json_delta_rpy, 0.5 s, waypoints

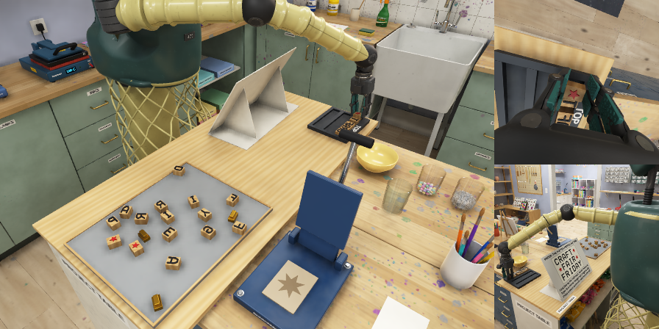R 853 298 49, 12 -1 -99, 99 -7 12, 33. Base. Camera 1212 -1014 770, -46 64 -62, 81 58 0

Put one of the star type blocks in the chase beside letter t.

{"arm": {"position": {"x": -1.4, "y": 0.3, "z": -7.6}, "rotation": {"roll": 0.0, "pitch": 3.5, "yaw": 0.2}, "grip": 0.21}}
